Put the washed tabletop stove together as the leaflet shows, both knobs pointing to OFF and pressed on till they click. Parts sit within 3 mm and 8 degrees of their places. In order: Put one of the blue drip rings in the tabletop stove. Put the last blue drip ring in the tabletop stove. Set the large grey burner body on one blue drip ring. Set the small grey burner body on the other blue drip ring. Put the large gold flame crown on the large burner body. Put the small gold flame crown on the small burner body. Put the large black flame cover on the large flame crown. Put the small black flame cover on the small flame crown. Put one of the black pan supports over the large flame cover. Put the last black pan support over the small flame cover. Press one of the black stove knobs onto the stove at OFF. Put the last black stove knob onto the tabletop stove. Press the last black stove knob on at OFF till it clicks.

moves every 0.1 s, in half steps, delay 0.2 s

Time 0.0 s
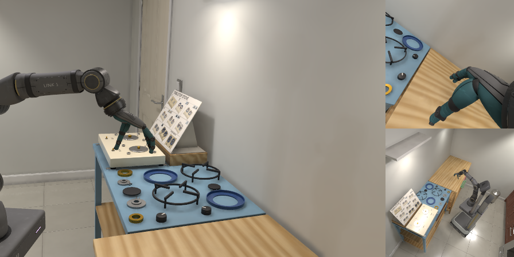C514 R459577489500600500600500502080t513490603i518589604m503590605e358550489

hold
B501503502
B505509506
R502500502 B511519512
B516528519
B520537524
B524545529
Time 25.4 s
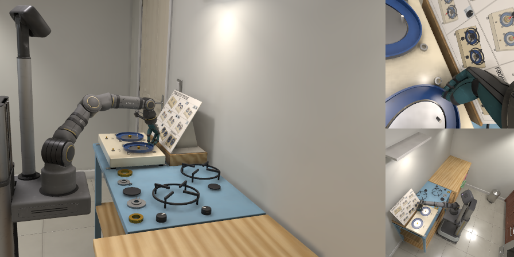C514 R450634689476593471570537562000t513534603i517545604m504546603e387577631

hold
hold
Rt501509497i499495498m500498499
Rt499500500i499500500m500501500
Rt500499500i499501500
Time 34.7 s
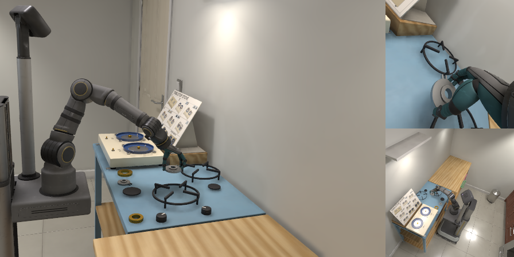C514 R484631608501600501592499539064t513500604i518577605m503577605e387557606

R430492640500530500500t500518500i499489500m501493499e403548594
R410490627502532500500e386562590
R396490615502534500500
R379488594502538500500
R368488575500542500500
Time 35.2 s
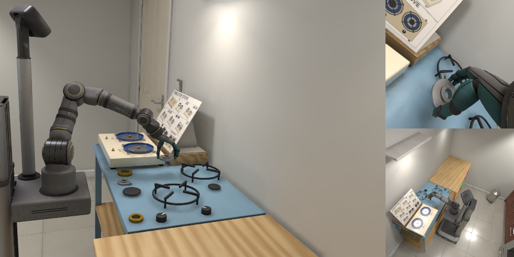C514 R472630637501600500599499517064t512500604i518577605m503577605e367567625

R364486561500548500500
R374484560500550500500
R407486581500546502500
R444488600500538502500
R474494597498528502500e528546536
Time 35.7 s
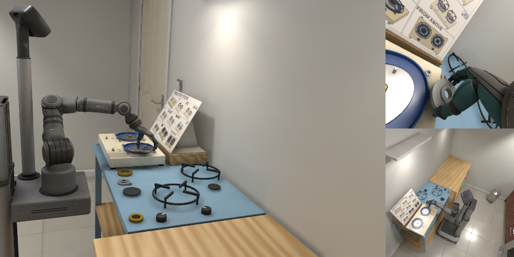C514 R445627654502600500599498485064t512500604i518577605m503577605e342586631

R489498576498518502500e533534531
R496498543500510502500
hold
R501500504
hold
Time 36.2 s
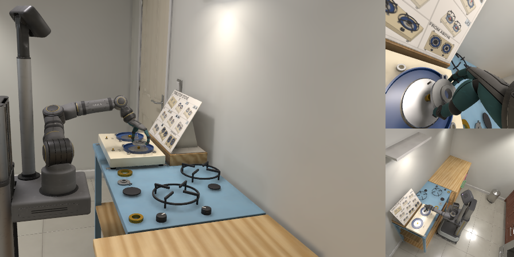C514 R440625670502600499595498469064t512500604i518577605m503577605e347593636

hold
hold
B500503500
B500512500
B500525500
B499538500
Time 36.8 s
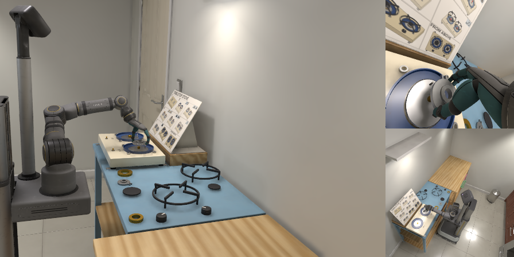C514 R439625671502600500595498469064t512500604i518577605m503577605e346593638

B499549500
B499557500
B499562500
B499564501
B499563501
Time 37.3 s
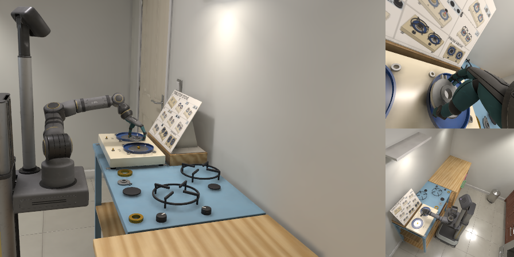C514 R430625693502600500595498469064t512500604i518577605m503577605e336593663

B499558500
B499551500
B500541500
B500528500
B500515500
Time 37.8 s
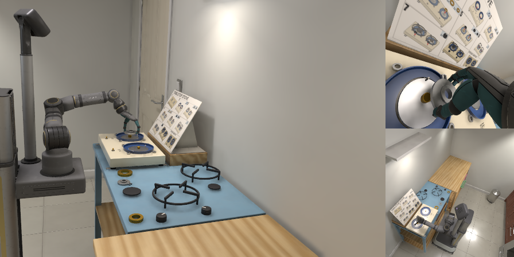C514 R419625722502600499595498469064t512500604i518577605m503577605e325593689

hold
hold
hold
hold
hold
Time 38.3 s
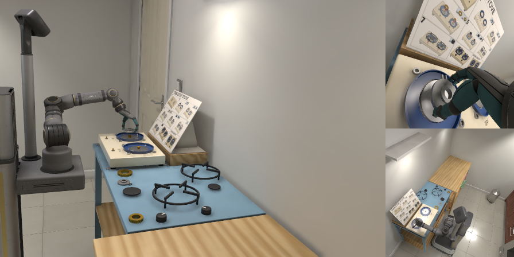C514 R417625727502600500595498469064t512500604i518577605m503577605e324593693

hold
R507512491500500502500
R510526484498500502500
R510532484
R505526491
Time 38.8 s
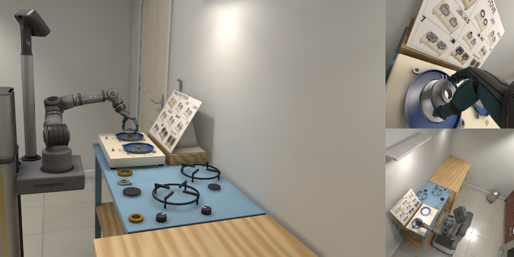C514 R417627726501600499595499469064t512500604i518577605m503577605e324593693

R502520498500500502500
R502518498
R502516498
R502516498
hold
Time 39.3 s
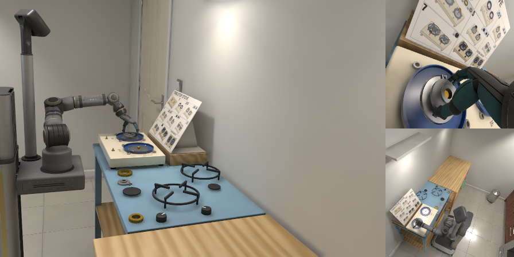C514 R418632725500600499595500469064t512500604i518577605m503577605e324594693

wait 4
Rt500509500i499495500m501497500
Rt500499500i500499500m500499500
Ri500501500m500501500
Rt500499500i500501500m500502500
R502500500t500499500i500502500m500503500
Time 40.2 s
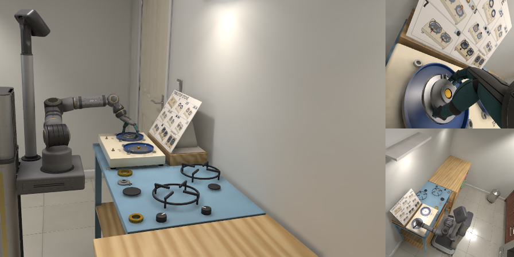C514 R418634725500600499595500469067t512498604i518578605m503577605e324595693

Rt500498500i500503500m500503500
Rt500493499i500507500m500509500
Rt500495500m500510500
Ri500504500m500509500
Rm500504500
Rm500499500
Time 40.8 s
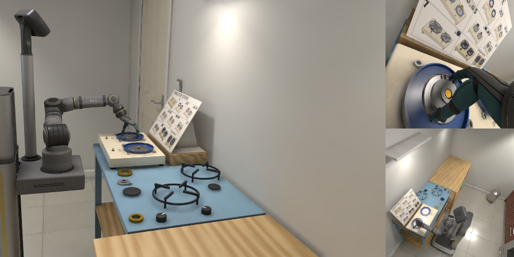C514 R418634725500600499595500469080t512491604i518586605m503589605e324595693

Rm500497500
R502488498i499500500
R502468498t501501500
R502436488
R506406471500498500500e504464487
R509396440500494500500t500501500i500499500m500498500
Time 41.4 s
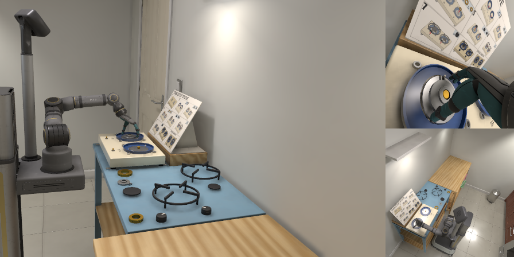C514 R418629725500600499595500469080t513493604i517586605m503587605e324593693

R516410405500484500500m500498501
R538444389500476500500t500501501i500498501m500498501
R573482396500470500500i500499500
R608510413500468498500t500502500i500498500m500499500
R630526425500468498500i500500499m500499500
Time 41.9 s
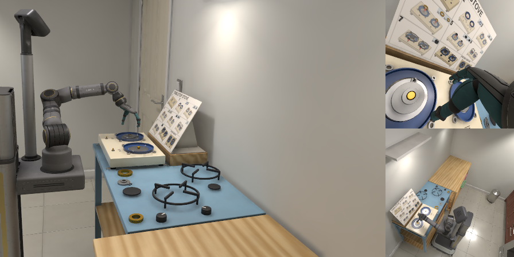C514 R423613707500600500598500481079t513493604i517585605m503585605e324580686

R634530425500470498500t500501500i500501499m500501500e607440484
R628528413500472498500t500505501m500498500e613442472
R618526397502474498500t500501500i501504499e610442455
R603522381502476498500t500502500m501500500
R589520367502478498500t500506501i500502500m500499500
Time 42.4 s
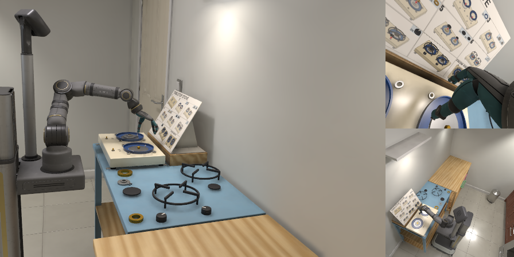C514 R449619690500600499600500503071t513498605i517581607m503583605e345567681

R573518359500480498500t500499500i500500499
R556518352502480498500e577458409
R539518346502480498500t500498500i500502500
R522518343500480498500t500505500i500500501m500498500
R506518341500480498500t499500500i500499500m500499500
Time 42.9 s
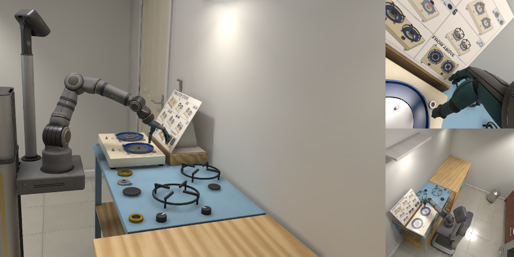C514 R463624661501600500598499518072t513498605i518583606m503582605e363557663

R488518344500480500500t500503500i500495500m500499500
R470518347500480500500t500497499i500502499e523490436
R449520354500480500500t500498499i500503498m500499500e512492444
R427522366500480500500i500504498e498490446
R405524381500478500500t500499500i500503498m500499500e477486443
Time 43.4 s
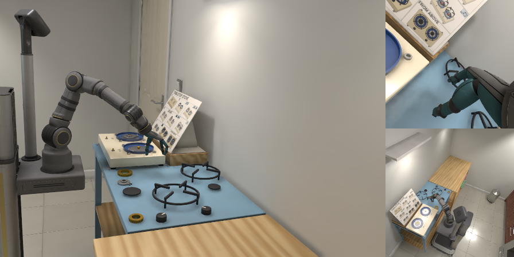C514 R460628628501600500595499532068t513499605i517579607m503581605e369554647

R386528400500478500500t500501500i500503498e456482440
R384538417500478500500i500504498m500499500e464488453
R395550423500478500500t500502500i500507498
R425556433500480502500t500507501i500504499m500498500
R459556446500486502500t500499500i501503498m500499500
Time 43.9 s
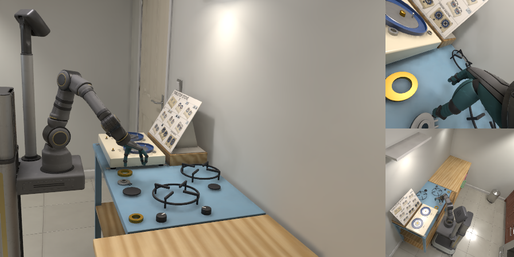C514 R438635607502600501588498547068t513499604i517580607m503580605e364551637

R485544466500490502500t500498500i501501499m500501500
R497528482i500502499m500501500
hold
Ri500503498
Ri500503498
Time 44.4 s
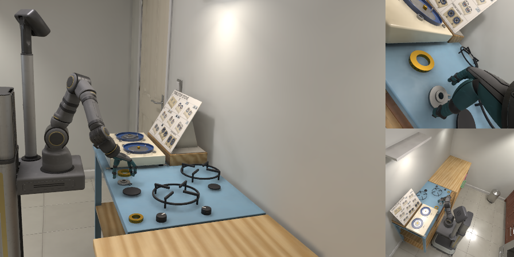C514 R433643600501600502585498553067t513499605i517579607m503580605e375555637

Rt500505501i500505499m500498500
Rt500511501i500501500m500496500
Rt501516501i500497501m500495500
Rt501513500i500495501m500496500
R500500502t500491499i500501499m500503500
Rt499486499i501505498
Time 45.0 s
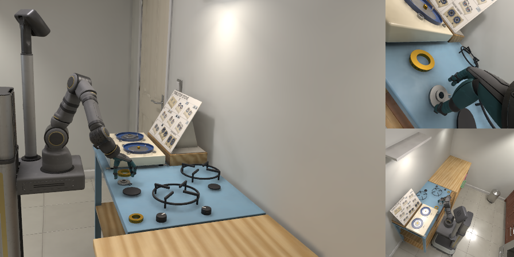C514 R433643600501600501585498553053t513511606i517579607m503576605e375555637

hold
Ri500500499m500502500
hold
hold
R502514500
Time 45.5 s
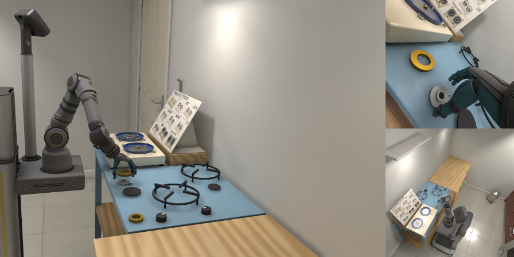C514 R432643600501600501585498553067t512499605i518580606m503579605e374555637

R504528499498500500500
R504536499
R502534500t500501500i500498500m500498500
R502524500t500502500m500499500
R500514500t500507501i500495501m500497500
Rt500499500i501500500m500499500
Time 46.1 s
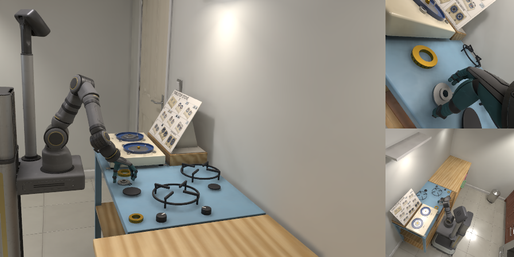C514 R433649600501600501585499553066t512500605i517578605m503579605e379557637

Rt500505500i500497500m500498500
Rt501511500i500494500m500497500
Rt501515500i499491500m500495500
Rt501515500i500492500m500494500
Rt501515499i500493499m500494499
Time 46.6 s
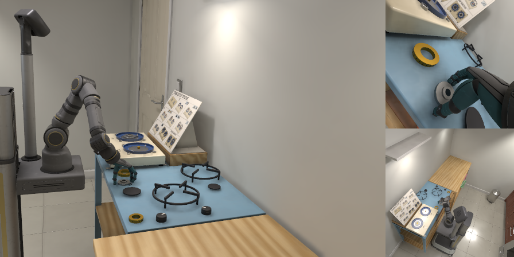C514 R433650600501600500585499553058t513503605i518572606m503576605e379557637

Rt501514498i500493499m500494499
Rt501515498i500492499m500495499
Rt501515498i500490499m500494500
Rt501516498i500489499
Rm500494500
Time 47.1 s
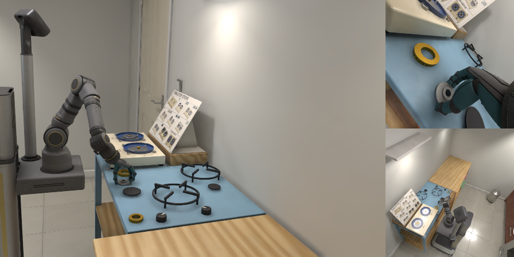C514 R433650599501600500585499553047t513509605i518568605m503569605e379557637

R502494502t501517498
R503474506m500495499
R503448522502498498500
R503424548500490498500
R512418579500478500500
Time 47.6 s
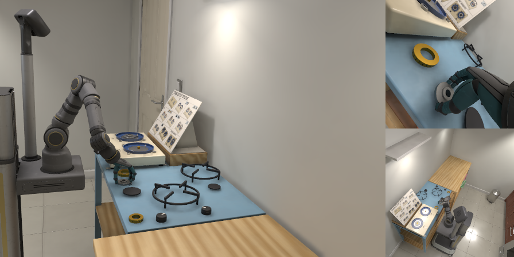C514 R433647600501600501585499553046t513509604i518567606m503568605e376555637

R529424607500464500500
R544440627500454500500
R552456640500448500500e506502527
R541466649500446502500
R516474655502448502500
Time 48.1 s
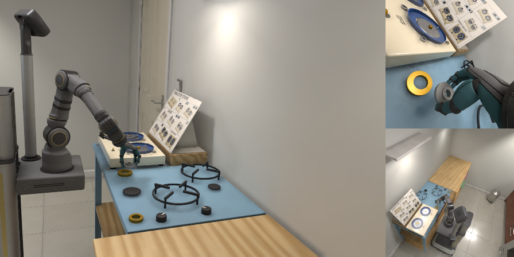C514 R438632619502600500572499570046t513509604i518567606m503568605e363551637

R488478656502450500500
R465478653502452500500
R462482649502454500500
R476486647502458500500
R491494629502466500500
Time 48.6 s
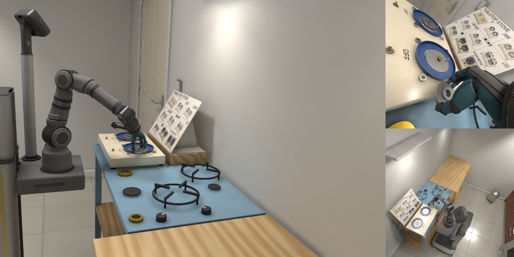C514 R439627652501600501542499591046t513509604i518567606m503568605e359550638

R501504599500476500500
R502508562500484500500
R503508532
R502504512
R500500502502500500500
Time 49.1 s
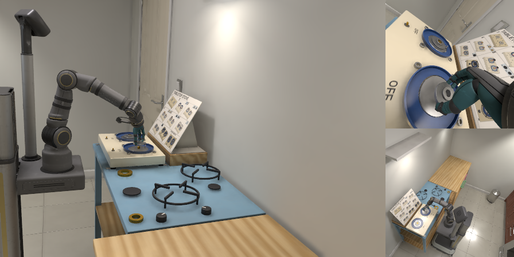C514 R437627674501600501522499598046t513509604i518567606m503568605e362551644

hold
hold
R500508498
R500516498500500502500
R500520498
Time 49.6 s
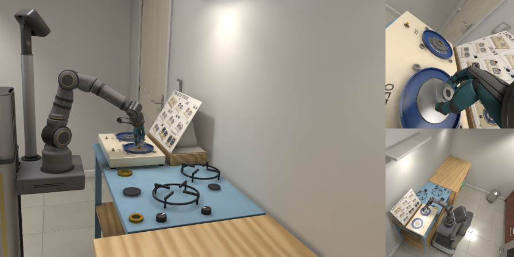C514 R437627675501600501521498598046t513509604i518567606m503568605e362551644

R500520498
R500516500
R502514500
R502514500
R502514498
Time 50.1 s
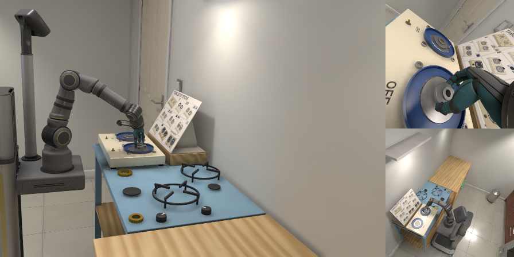C514 R437631675500600502521498598046t513509604i518567606m503568605e364552646

hold
hold
hold
hold
Rt501509499i499495499m500497499
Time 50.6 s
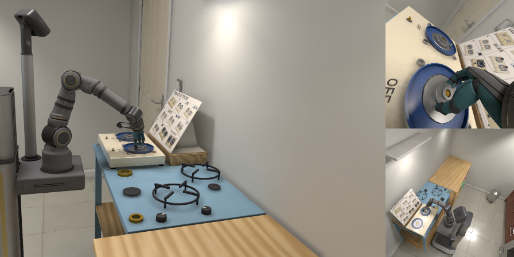C514 R437633674500600501521499598046t513509604i518567606m503568605e364552646

Rt500499500i500499500m500499500
Ri500501500m500501500
R500500500t500499500i500502500m500502500
Rt500499500i500502500m500503500
Rt500498500i500503500m500503500
Rt500492500i500508500m500507500
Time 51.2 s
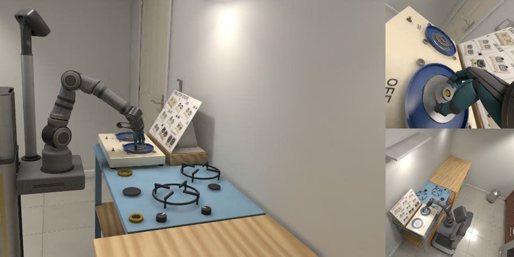C514 R437633674500600501521499598050t513507604i518570605m503570605e364552646

Rt500492500i500507500
Rt500495500
Rt500500499
R502488500t500502500
R502468500
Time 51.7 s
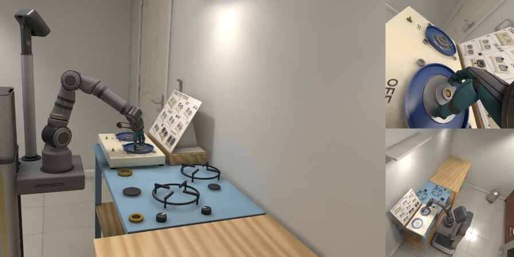C514 R437633675500600501521499598065t513500604i518577606m503577605e364552646

R500438488500502500500t500499500i500501500m500501500
R495410470498504500500t500499500
R492406434498508500500t500498500i500503500m500503500
R488426395498512500500t500498500
R483452363500514500500t500497500i500503500m500504500
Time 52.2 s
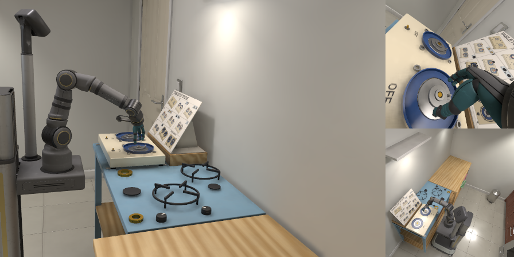C514 R436621670500600501523499597066t513500604i518579606m503578605e359550639

R479470347500516502500
R476480342500518502500t500497500i500503500m500503500e463504445
R476488342498518500500
R481520361498518500500t500497500i499503500m500503500
R486570395498518500500
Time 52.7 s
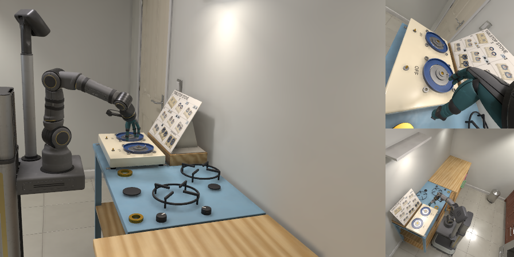C514 R431613640501600501535499594075t513496604i518584606m503583605e350550626

R493614438498518502500t500497500i500502500m500503500
R497636470496516503500
R500628486496512501500
R501604492496510501500
R501570496
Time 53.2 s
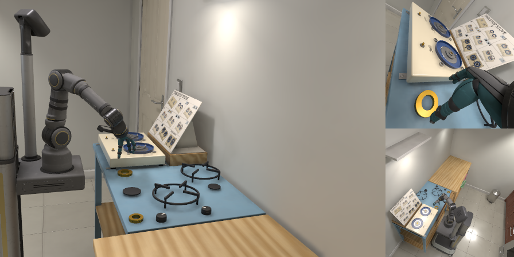C514 R429634626500600500545500589080t512492604i518585606m503586605e361551637

R500536498
R500514500
hold
hold
hold
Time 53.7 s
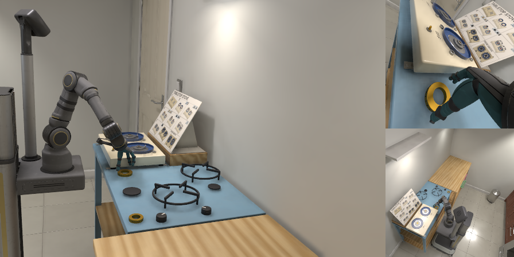C514 R429643625500600499548501588080t512492604i518585606m503586605e369553642

R502514500502500498500
R502528500502498498500
R502538500
R502536500t500502501i500499500m500498500
R502524500t500505501i499500500m500499500
R500514500t500510502i500498500m500497500
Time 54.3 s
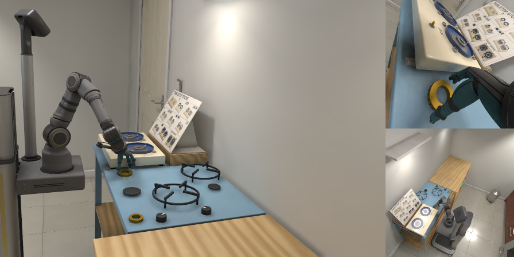C514 R429648626501600500547500588080t512492604i518584606m503586605e373555644

Rt500501500i500503499m500499500
Rt500504501i500499500m500497500
Rt500496499i500501499m501500500
Rt500498499i500498500m500497500
Rt500500499i500496500m500495500
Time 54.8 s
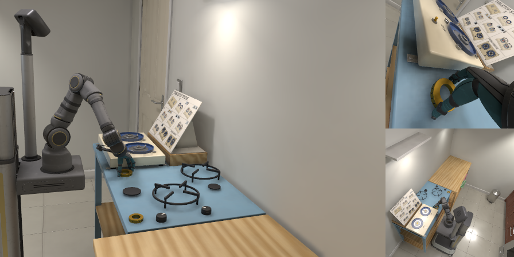C514 R429649626501600500547500588072t512498606i518583606m503583605e375555644

Rt500503499
Rt500504500i500496500m500495500
Rt500504500i500497500m500495500
Rt500505500i500497500m500495500
Ri500497500m500499500
Ri500499500m500499500
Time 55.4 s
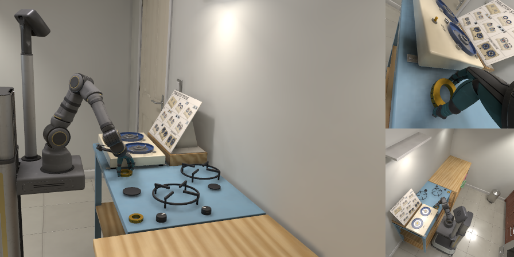C514 R429649626501600500547500588061t513502605i518577606m503576605e375555644

Rt500509501i500495501m500497500
Rt500515501i500491501m500494500
hold
Rt501515500i500491500
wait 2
R502482500
R502460500
R502422502e438474475
R501394506e403468448
R498386527502500502500e373472396
R500392551e374488378
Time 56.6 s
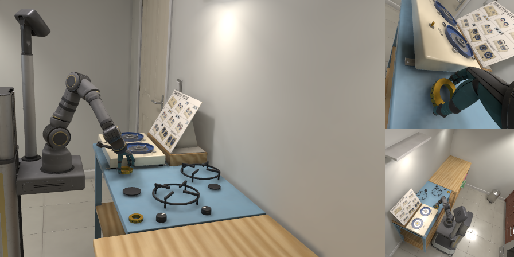C514 R429642626501600500547500588061t513503605i518576606m503576605e365552640

R524420575
R557452596500502498500
R581480617
R587494628
R570498639500500500500
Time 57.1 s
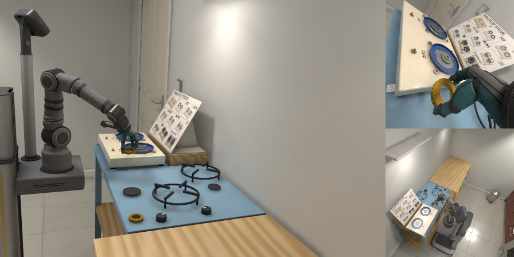C514 R434624639500600500547500588061t513503605i518576606m503576605e355550632

R547500647
R519500653
R497500654
R477500653
R461500652
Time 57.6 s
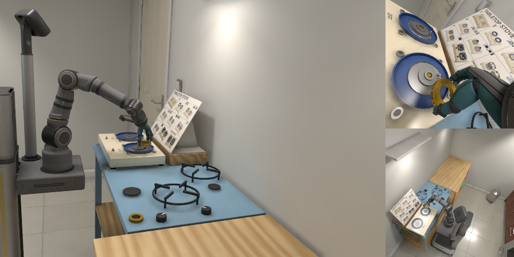C514 R446624669500600499547501588061t513503605i518576606m503576605e362551646

R441498645
R426498637t499514499i499491500m501494499
R405498620
R391496606
R396498603
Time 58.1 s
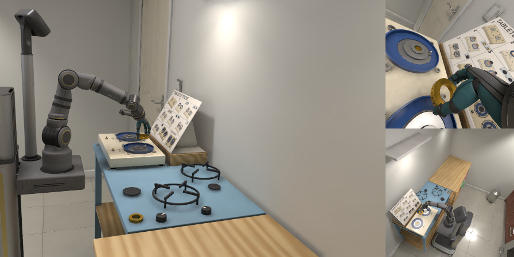C514 R435624700500600499547501588061t513502605i518576606m503576605e357550645

R419500606
R450512595
R474522571
R490520540t501515500
hold
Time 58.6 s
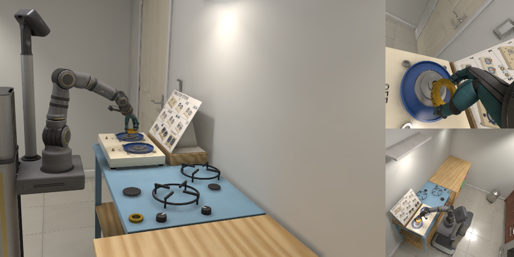C514 R418625721501600499547500588061t512502604i518576606m503575605e355551648

R501502504
hold
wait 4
R502498498
hold
hold
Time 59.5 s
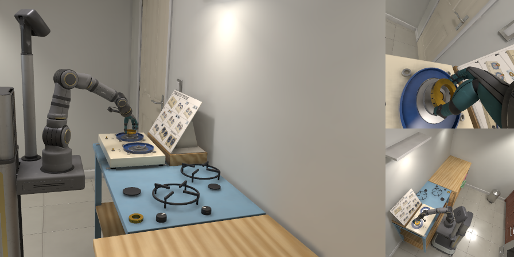C514 R417627725500600500547500588061t512502604i518576606m503575605e355551650

R499506496
R497516496500500502500
R497518496
R500516498e496502511
R500512498t502515500i498492500
R502512498
hold
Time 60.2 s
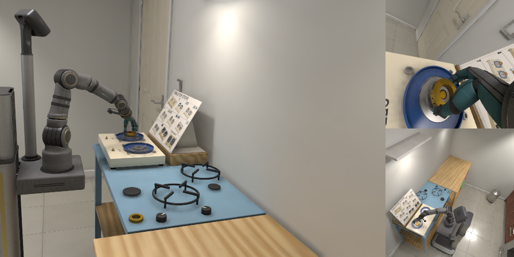C514 R417630724499600500547500588061t512502604i518576606m503575605e355551651

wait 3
Rt500508500i500496500m500497500
Rt500499500i500499500m500499500
Ri500501500m500501500
Rt500499500i500502500m500502500
Rt500499500i500502500m500503500
Rt500498500i500503500m500503500
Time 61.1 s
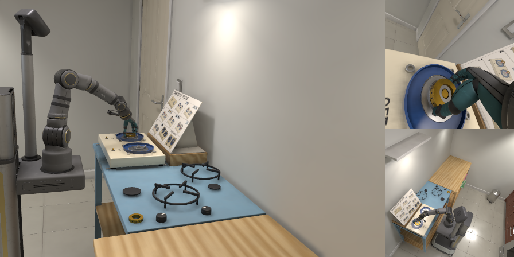C514 R417631724500600500547500588065t514500604i517578605m503577605e355551652

Rt500493500i500506500m500507500
Rt499495500i500505500
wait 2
R502490500
R502472500
R504444489502502500500
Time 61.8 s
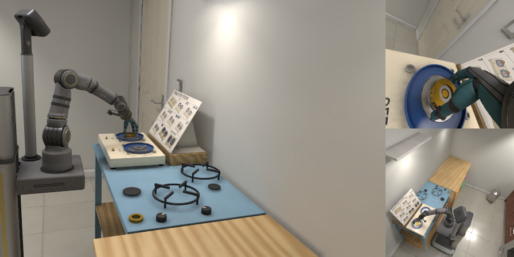C514 R417631724500600500547500588077t513494604i517584605m503584605e355551652

R509418468
R529420441500510500500t500501500i500499500m500499500
R563452411500520500500
R595488396498528500500
R617510393498532500500
